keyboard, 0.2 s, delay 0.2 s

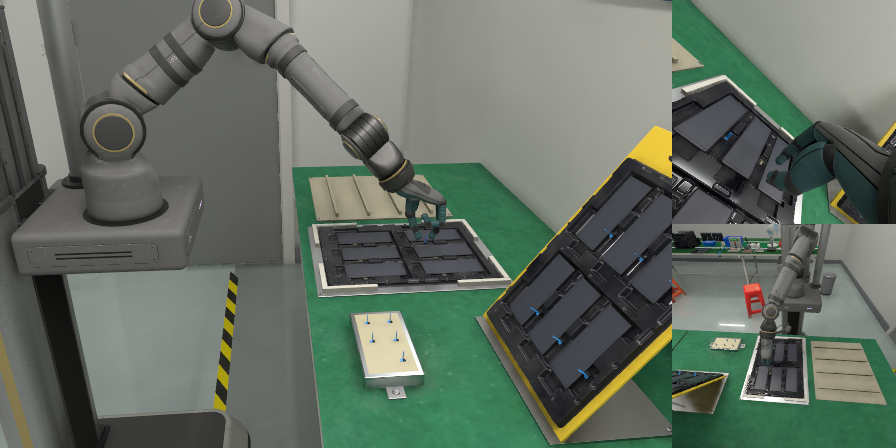R 167 441 921, 5 100 0, 100 -5 -3, 5, tips 13 27 105, 13 51 105, 5 37 62. Base. Camera 497, 0 42 91, 100 -1 0

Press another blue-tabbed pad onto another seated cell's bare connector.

> a13 s55
